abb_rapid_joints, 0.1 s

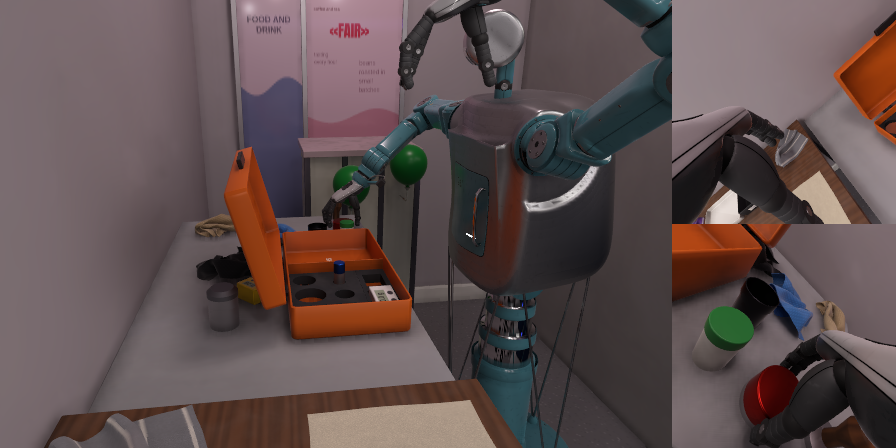R joints 84 97 -109 128 33 -38 60, 379 -410 839, -1 -1 -100, 100 -2 -1, 75, tips 15 2 125, 21 91 126, 4 94 125. L joints 24 120 26 94 117 -90 16, 372 428 1315, 0 0 -100, -100 0 0, 96, tips 15 12 123, 21 -106 124, 4 -106 125. Torso joints 278. Base. Camera 626 1099 1340, -14 -94 -31, -99 15 0
T_ROB_R: MoveAbsJ [84.1,97.0,-109.0,128.2,33.4,-38.1,60.4], vmax, fine, tool0;
T_ROB_R: g_MoveTo 75.2;
T_ROB_R: Set_thumb [15.2,2.5,125.3];
T_ROB_R: Set_index [21.0,91.5,126.0];
T_ROB_R: Set_middle [4.1,93.8,125.1];
T_ROB_L: MoveAbsJ [24.4,119.6,25.7,94.4,117.4,-89.6,16.2], vmax, fine, tool0;
T_ROB_L: g_MoveTo 96.0;
T_ROB_L: Set_thumb [15.1,11.9,123.1];
T_ROB_L: Set_index [21.2,-105.6,124.3];
T_ROB_L: Set_middle [4.1,-106.2,125.3];
Set_torso [277.7];
Set_base [0.0,0.0,0.0];

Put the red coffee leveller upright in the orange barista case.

T_ROB_R: MoveAbsJ [84.0,97.1,-109.2,128.2,32.8,-37.4,60.6], vmax, fine, tool0;
T_ROB_R: g_MoveTo 75.4;
T_ROB_R: Set_thumb [15.1,1.4,125.0];
T_ROB_R: Set_index [21.0,92.4,125.8];
T_ROB_R: Set_middle [3.8,93.1,125.1];
Set_base [0.0,-0.1,0.0];
